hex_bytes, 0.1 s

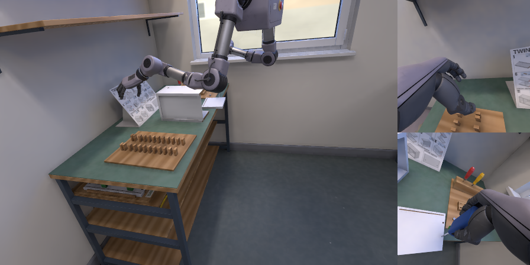R 91 402 1688, 1 100 -3, -79 2 61, 36, tips 14 18 124, 22 69 125, 5 69 126, -13 69 122, -31 63 109. L -399 323 1112, -30 90 33, 95 24 20, 65, tips 15 -6 124, 24 -87 125, 5 -87 125, -14 -86 122, -36 -87 109. Base. Camera 1417, -5 47 88, 99 11 0

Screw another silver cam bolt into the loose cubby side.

8008008007FE8108C4C80800800800800800800800800800800800800800800800800800800800800800520800800800800800800800800800800800800800800800800800800
